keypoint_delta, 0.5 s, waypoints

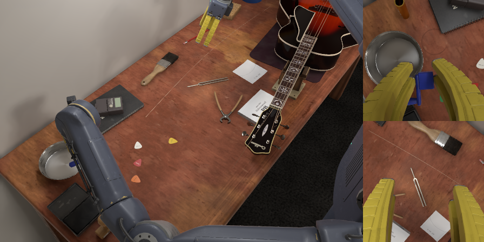R 80 761 1048, -34 94 -1, 16 6 99, 89. L -294 860 639, -20 90 39, 88 -1 48, 30. Camera 972, 0 76 65, 100 0 0

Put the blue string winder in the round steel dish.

R500500500501500504499500496 L436525514470500493488499483
